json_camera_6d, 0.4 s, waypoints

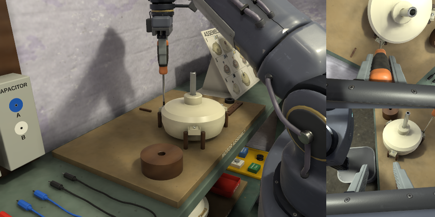R 292 -224 893, -37 89 -27, -83 -19 53, 46. L 2 -145 851, 2 93 37, -11 37 -92, 29. Base. Camera 405, -3 -93 -37
{"right": {"position": [0.292, -0.224, 0.893], "rotation": [-0.415, -0.424, -0.805, -0.830, -0.187, 0.526], "gripper": 0.046}, "left": {"position": [0.002, -0.145, 0.851], "rotation": [0.994, 0.018, -0.111, -0.110, 0.366, -0.924], "gripper": 0.029}, "base": [0.000, 0.000, 0.000]}

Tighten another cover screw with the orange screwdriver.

{"right": {"position": [0.291, -0.223, 0.893], "rotation": [-0.414, -0.424, -0.805, -0.830, -0.188, 0.526], "gripper": 0.046}, "left": {"position": [0.001, -0.146, 0.848], "rotation": [0.820, 0.186, -0.541, -0.571, 0.313, -0.759], "gripper": 0.000}, "base": [0.000, 0.000, 0.000]}
